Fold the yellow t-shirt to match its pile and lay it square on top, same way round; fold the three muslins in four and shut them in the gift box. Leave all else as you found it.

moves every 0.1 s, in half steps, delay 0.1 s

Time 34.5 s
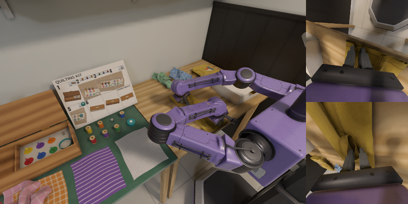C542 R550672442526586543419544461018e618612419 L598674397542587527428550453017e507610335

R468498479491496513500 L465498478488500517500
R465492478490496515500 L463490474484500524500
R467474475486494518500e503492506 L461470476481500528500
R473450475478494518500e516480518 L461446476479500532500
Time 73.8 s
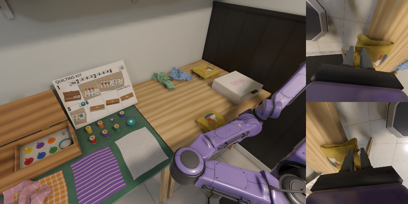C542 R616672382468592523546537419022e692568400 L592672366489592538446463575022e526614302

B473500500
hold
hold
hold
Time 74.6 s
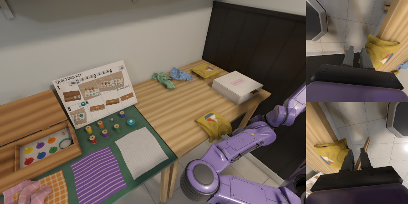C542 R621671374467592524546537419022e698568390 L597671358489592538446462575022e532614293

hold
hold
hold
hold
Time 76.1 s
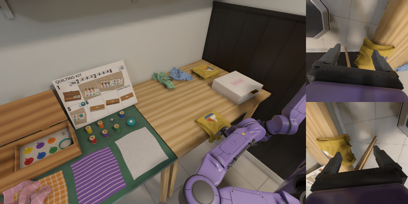C542 R616674373459584536543553427094e688566384 L589668359496593536442469575094e531615282

R475514493526496515500 L453484495497498486500
R475512495526496517500 L451486495497498486500
R475510497526496517500 L453488493498498484500
R478510498526496517500 L453488493498498484500
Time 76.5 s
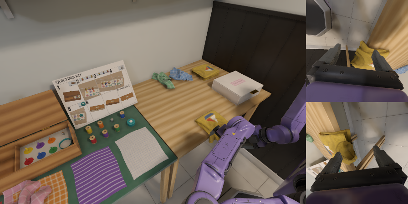C542 R612676372452574547540566436094e677567378 L582666358503594534439475575094e530616273

R480510498526496517500 L453490491498498484500
R482512500526496515500e436526467 L451492491497498486500
R484510500526496515500e440536480 L451492491497498486500
R484510502526496515500e445546496 L451494489497498486500
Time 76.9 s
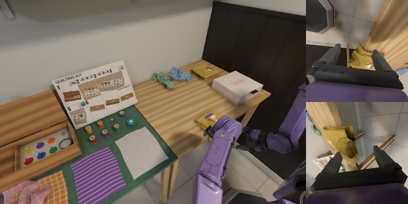C542 R609678372444562555535578447094e667569372 L574664356511594533436481575094e531617264

R486510503526496517500e448552506 L451494489497498486500
R487508505526496517500e451558509 L448496487497498486500
R488508505526496517500e453560511 L448496485497498486500
R491508507528496515500e457562513 L448498485497498486500
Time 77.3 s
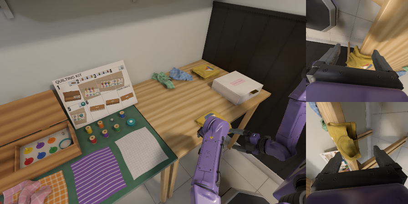C542 R607680372438549562528587460094e658577372 L566663355517593532434487574094e532618258

R491508509528496515500e461564514 L448500483496496484500
R493508509528496515500e465566516 L448500483496498484500
R493506511526498515500e470566517 L448502483496498484500
R495506513526498515500e476568523 L448502481497498486500
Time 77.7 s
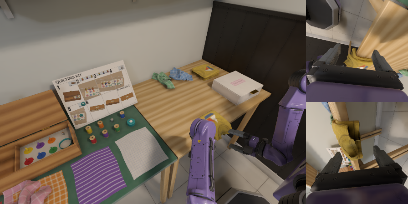C542 R605681374434534567521594473094e652586375 L558663352525592530432494574094e533619253

R497506512524498516500e480566522 L450504481497498486500
R499506508519498512500e486550518 L462502486
R498504504511498507500
hold
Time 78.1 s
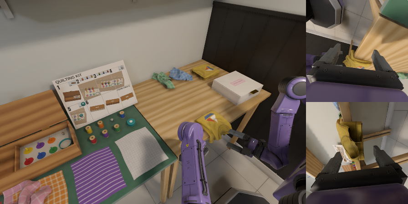C542 R605682376431520569514598486094e648598378 L550664349531591529432500573094e534620250

hold
hold
R477500512502500504500e509516523
R457500527505500506500e519532544
R443498548507500507500e531542561
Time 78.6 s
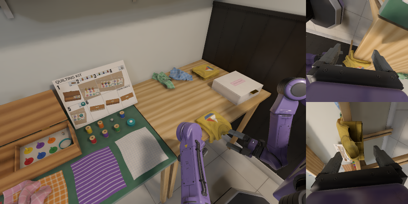C542 R604682376430519569513598487094e648598379 L550664349531591529432500573094e534620250

R444498562509500509500e535540563
R455496565509500509500e527526543
R464494558509498509500e517514524
R476488541509498507500
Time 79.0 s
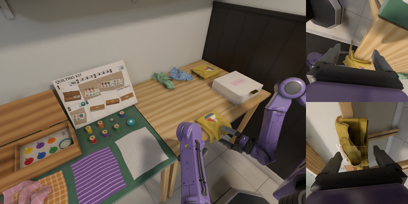C542 R595682384430513570509599491094e653605388 L550664349531591529432500573094e534620250

R486484524507498505500
R493486511504500504500
hold
hold
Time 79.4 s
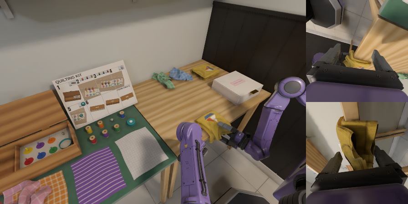C542 R592680389429507570505600495094e654604389 L550664349531591529432500573094e534620250

hold
hold
R504496496
R507492491
R511490487
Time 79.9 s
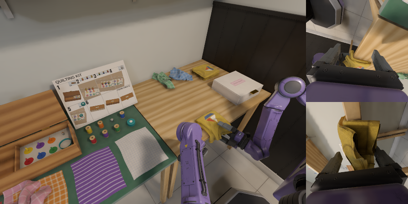C542 R592679389429507570505600495094e654604389 L550664349531591529432500573094e534620250

R510488483
R512486481
R514486478
R514482478
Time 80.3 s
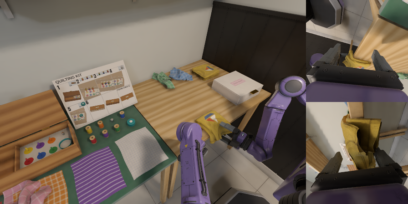C542 R594677386429507570505600495094e654604389 L550664349531591529432500573094e534620250

R514480480
R510476485
R507476489
R503482494
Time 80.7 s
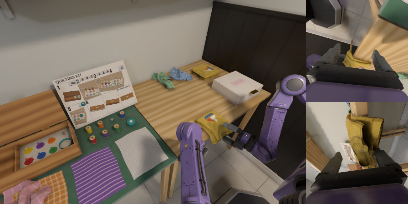C542 R596674384429507570505600495094e655603390 L550664349531591529432500573094e534620250

hold
hold
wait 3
R500498502
R500488502
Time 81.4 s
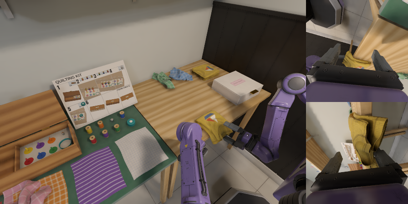C542 R596672383429507570505600495094e656601390 L550664349531591529432500573094e534620250

R497478506
R495470511498500498500
R491468513
R491470513496500496500
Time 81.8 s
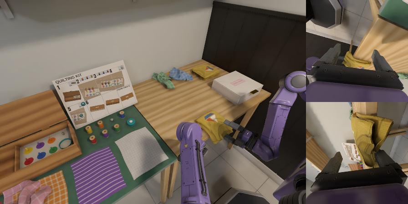C542 R596669384429508570506600494094e658597390 L550664349531591529432500573094e534620250

R491472511496500496500
R493474511495500494500
R493476511495500494500
R489480513
